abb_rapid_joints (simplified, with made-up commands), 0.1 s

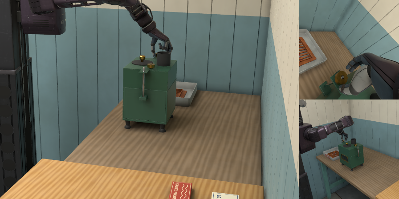R joints 102 23 -117 104 55 -60 91, 538 -10 270, 0 0 -100, 100 9 0, 40, tips 12 13 105, 20 66 105, 6 66 105, -8 34 55, -18 33 50. Torso joints 711. Base. Camera 513 -1968 683, -1 95 -30, 100 2 3
MoveAbsJ [102.2,22.7,-117.1,104.1,54.7,-60.2,91.5], v10, fine, tool0;
g_MoveTo 40.2;
Set_thumb [11.9,13.0,104.6];
Set_index [19.9,65.7,105.3];
Set_middle [5.8,65.8,105.3];
Set_ring [-8.1,33.9,55.0];
Set_little [-17.7,32.5,49.8];
Set_torso [711.1];
Set_base [0.0,0.0,0.0];

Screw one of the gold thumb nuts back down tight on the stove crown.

MoveAbsJ [102.2,21.6,-116.7,105.2,54.5,-61.6,93.3], v150, fine, tool0;
g_MoveTo 24.3;
Set_thumb [13.6,27.1,102.1];
Set_index [19.4,59.2,104.8];
Set_middle [4.8,59.3,103.8];
Set_ring [-8.1,34.0,54.5];
Set_little [-18.1,32.2,49.4];
Set_base [-0.1,0.1,0.0];
